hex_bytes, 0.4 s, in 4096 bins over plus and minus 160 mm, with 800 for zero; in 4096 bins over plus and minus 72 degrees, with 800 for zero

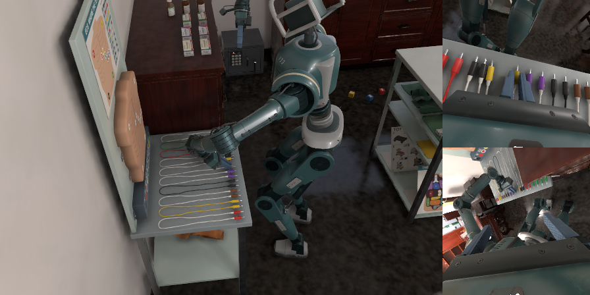R 43 851 1585, -10 80 -59, 3 59 80, 110. L -21 1273 1259, 68 73 8, 11 0 -99, 10. Base. Camera 2028, -3 68 73, 100 4 0

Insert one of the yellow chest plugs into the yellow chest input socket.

8008008008008008000008BE80F6447FC7CB85FFFF800800800
